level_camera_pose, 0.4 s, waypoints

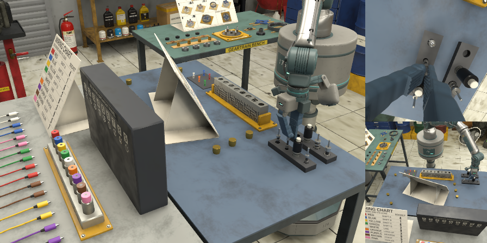R 331 649 1035, 0 100 1, 88 0 48, 3. Base. Camera 726, -1 50 87, 100 2 0
R583662509500600501588500548003 B500500500

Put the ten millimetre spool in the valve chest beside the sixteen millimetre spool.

R582653512500600501588500548000
